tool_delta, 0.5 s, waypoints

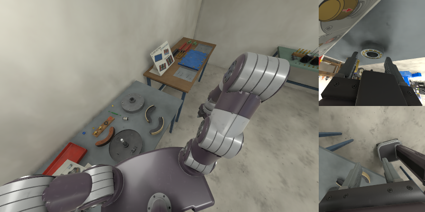R 269 601 327, 0 100 0, 17 0 -99, 54. L -426 879 -215, 9 81 -57, 98 1 18, 72. Base. Camera 913, 0 81 59, 100 0 0

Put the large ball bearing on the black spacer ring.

R499499501 L509499508501500500500 B500500499
